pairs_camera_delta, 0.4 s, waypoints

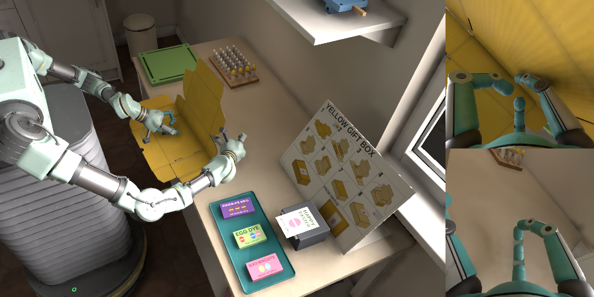R 66 -38 1352, 30 -45 84, 94 27 -19, 63, tips 0 -107 130, 6 0 143, -6 0 143. L -192 -71 1432, 73 36 58, -67 57 48, 10, tips 0 -2 145, 16 -9 108, -16 -10 108. Base. Camera 1036, 2 -67 -74

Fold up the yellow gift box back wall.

R: position x=-28 y=+7 z=-11 rotation rx=-7.4 ry=-4.1 rz=-0.3 grip=-13 thumb thumb_x=+0 thumb_y=-7 thumb_z=-4 index index_x=-6 index_y=+0 index_z=-3 middle middle_x=+6 middle_y=+0 middle_z=-3 | L: position x=-7 y=+9 z=+7 rotation rx=+1.2 ry=+6.0 rz=-5.7 grip=+18 thumb thumb_x=+0 thumb_y=+30 thumb_z=+9 index index_x=+0 index_y=+0 index_z=+0 middle middle_x=+0 middle_y=+0 middle_z=+0 | base forward=+0 left=+0 turn_left=+0.0
